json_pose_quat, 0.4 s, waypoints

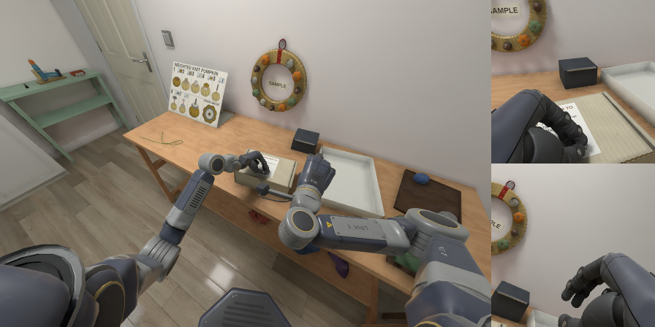R 486 -144 1020, 74 -20 -64, 56 -33 76, 14, tips 15 32 124, 24 61 125, 6 61 125, -10 41 66, -22 39 60. L 557 -14 903, 0 -64 -77, -94 26 -22, 0, tips 15 -41 124, 24 -50 125, 7 -50 125, -10 -41 61, -22 -40 55. Base. Camera 113 10 1397, 69 9 -72, 12 -99 0
{"right": {"position": [0.486, -0.144, 1.020], "rotation": [0.313, 0.765, 0.485, 0.286], "gripper": 0.014, "thumb": [0.015, 0.032, 0.124], "index": [0.024, 0.061, 0.125], "middle": [0.006, 0.061, 0.125], "ring": [-0.010, 0.041, 0.066], "little": [-0.022, 0.039, 0.060]}, "left": {"position": [0.557, -0.014, 0.903], "rotation": [0.197, 0.538, -0.770, 0.280], "gripper": 0.000, "thumb": [0.015, -0.041, 0.124], "index": [0.024, -0.050, 0.125], "middle": [0.007, -0.050, 0.125], "ring": [-0.010, -0.041, 0.061], "little": [-0.022, -0.040, 0.055]}, "base": [0.000, 0.000, 0.000]}

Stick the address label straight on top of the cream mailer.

{"right": {"position": [0.486, -0.144, 1.021], "thumb": [0.015, 0.033, 0.125], "index": [0.024, 0.061, 0.126]}, "left": {"position": [0.557, -0.015, 0.923], "rotation": [0.201, 0.535, -0.772, 0.280], "thumb": [0.016, -0.044, 0.123], "index": [0.023, -0.049, 0.125], "middle": [0.006, -0.049, 0.124], "ring": [-0.010, -0.040, 0.060], "little": [-0.021, -0.040, 0.055]}}
